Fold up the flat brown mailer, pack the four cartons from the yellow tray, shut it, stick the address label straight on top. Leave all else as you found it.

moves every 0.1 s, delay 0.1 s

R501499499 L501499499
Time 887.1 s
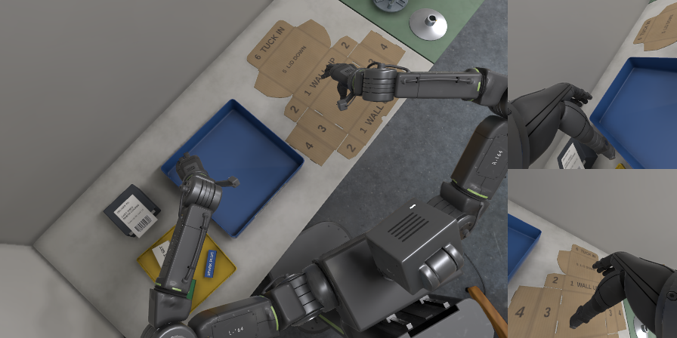C573 R559715370500600500454500589081t513490603i518589604m503590605r489590602l476588586e645667341 L469724312500600500546500411080t513510603i518411604m503410605r489410602l476412586e466678216

R501498499 L501498499
R501494499e499495500 L501494499e500494501
R501488499e499488501 L501487499e500487501
R501480499e499480501 L501480499e500479501
R501474499e499475501 L501474499e500474501
R502468500e500472500 L501468499e501471501
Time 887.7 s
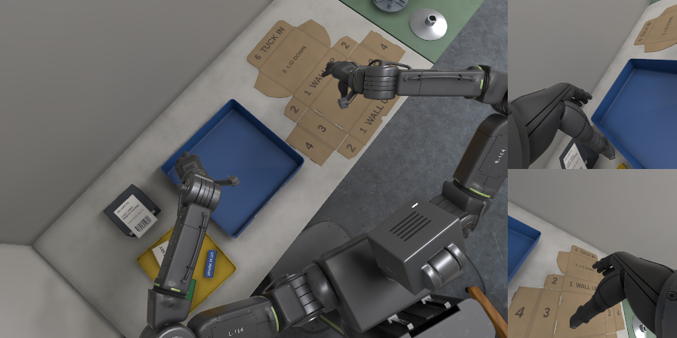C573 R558711370500600500454500589081t513490603i518589604m503590605r489590602l476588586e645664341 L469721312500600500546500411080t513510603i518411604m503410605r489410602l476412586e466675216

R501466500e500472499 L501466500e501470501
R501469499e500473500 L501468500e501471501
R501472499e499474500 L501471499e500472501
R501473499e499474500 L501473499e500473501
R501474499e500474500 L501474499e500474501
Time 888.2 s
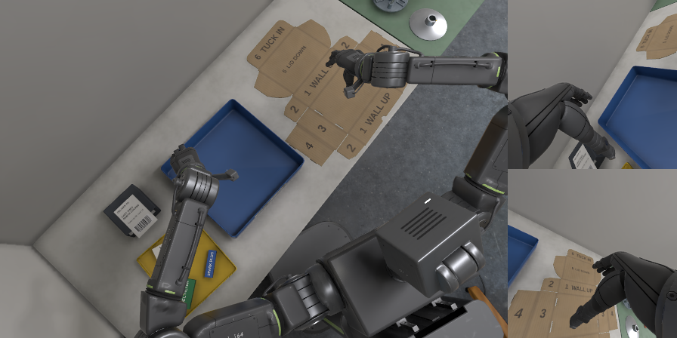C573 R559698370500600500454500589081t513490603i518589604m503590605r489590602l476588586e645652341 L469708312500600500546500411080t513510603i518411604m503410605r489410602l476412586e467663216

R501475499e499475501 L502475499e500474501
R501475499e500475501 L502474499e500474501
R501474499e500475501 L501474499e500474501
R502474499e500475501 L501474499e500474501
R502474499e500474501 L501474499e500474501
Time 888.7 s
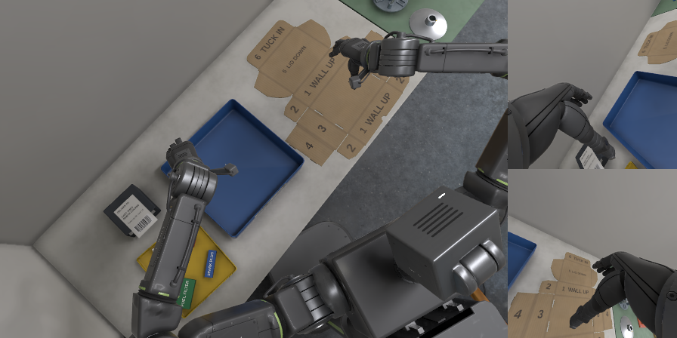C573 R558687370500600500454500589081t513490603i518589604m503590605r489590602l476588586e645641341 L469697312500600500546500411080t513510603i518411604m503410605r489410602l476412586e467652216

R501473499e499473500 L501473499e500473501
R501473499e499473500 L501473499e500473501
R501473499e499474501 L501473499e500473501
R501473500e499474501 L501473499e500473501
R501474500e499474501 L501473499e500473502
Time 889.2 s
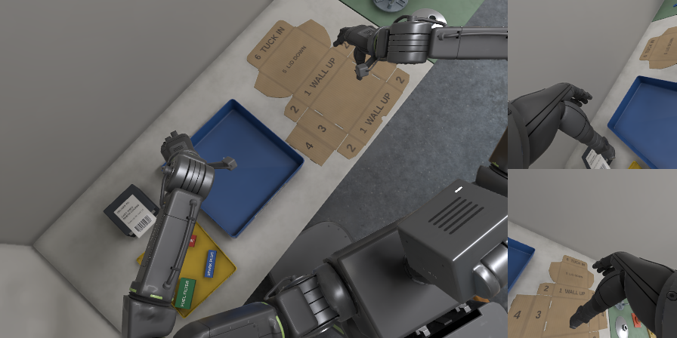C573 R559676370500600500454500589081t513490603i518589604m503590605r489590602l476588586e645630341 L469686312500600500546500411080t513510603i518411604m503410605r489410602l476412586e467641216

R501477499e499474501 L501476500e499474502
R502482499e499477502 L502482499e499477502
R502489499 L502489499
hold
hold
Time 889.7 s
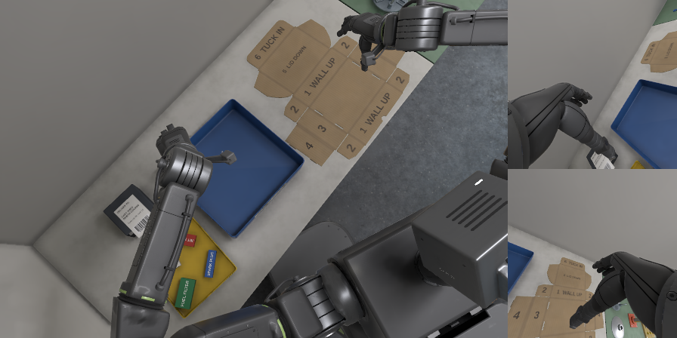C573 R559667370500600500454500589081t513490603i518589604m503590605r489590602l476588586e645620341 L469677312500600500546500411080t513510603i518411604m503410605r489410602l476412586e466631216

hold
R501498499
B500496502
B499489505
B498481508
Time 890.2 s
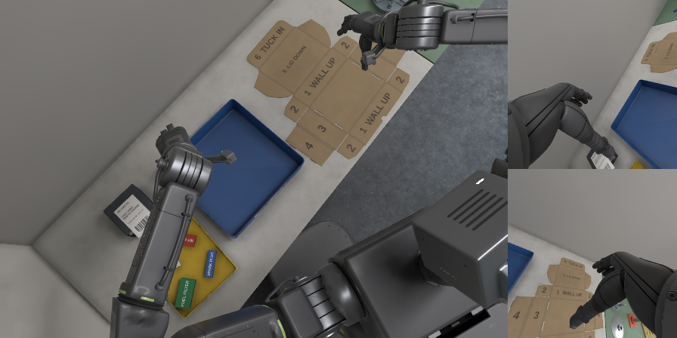C573 R558667371500600500454500589081t513490603i518589604m503590605r489590602l476588586e646620341 L469677312500600500546500411080t513510603i518411604m503410605r489410602l476412586e467631216

B497473511
B497466514
B497459516
B497453519
B496447522
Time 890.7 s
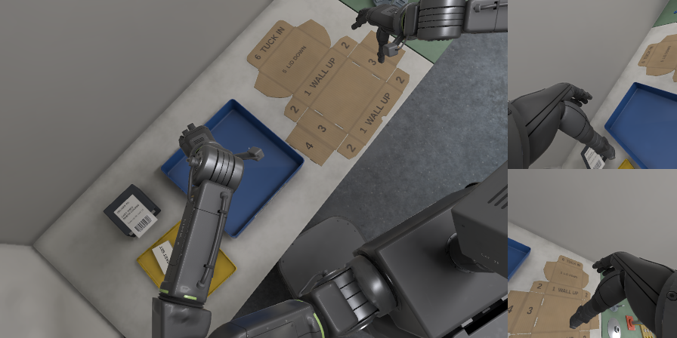C573 R569667376500600500450500586081t513490603i518589604m503590605r489590602l476588586e656620349 L482677313500600500550500414080t513510603i518411604m503410605r489410602l476412586e482630217

B496443524
B496439525
B496435527
B495431528
B495429529
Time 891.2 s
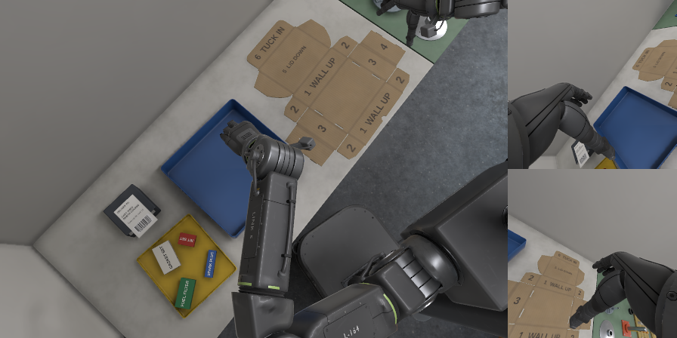C573 R585667387500600500442500581081t513490603i518589604m503590605r489590602l476588586e674620368 L505677316500600500558500419080t513510603i518411604m503410605r489410602l476412586e512631221

B495428529
L501499500 B495429530
B495429529
B495430529
B495432528
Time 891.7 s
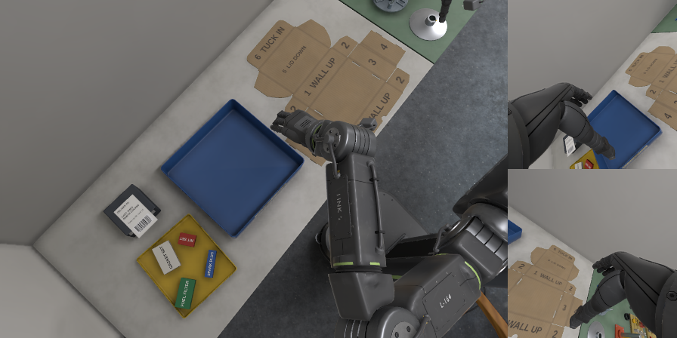C573 R604667402500600500434500575081t513490603i518589604m503590605r489590602l476588586e693620392 L532677323500600500566500425080t513510603i518411604m503410605r489410602l476412586e549631228

B496436527
B496440525
B496444523
B496449521
B497455518
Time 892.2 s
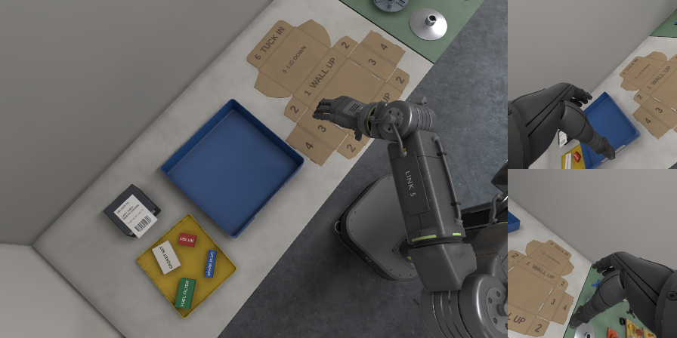C573 R619667416500600500427500568081t513490603i518589604m503590605r489590602l476588586e709620415 L554677331500600500573500432080t513510603i518411604m503410605r489410602l476412586e581631239

B497462516
B497469513
B498476510
B499483507
B499491504
